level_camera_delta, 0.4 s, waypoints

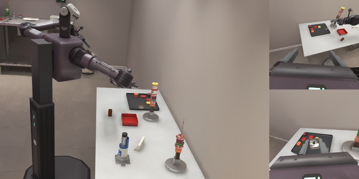R 81 750 2001, 70 43 57, 53 21 -82, 33. L -349 576 2313, 73 67 -16, -21 0 -98, 110. Base. Camera 950, 4 37 93, 100 -10 0

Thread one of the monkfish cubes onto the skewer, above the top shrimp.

R517476401507501499499 L500500500500500500500
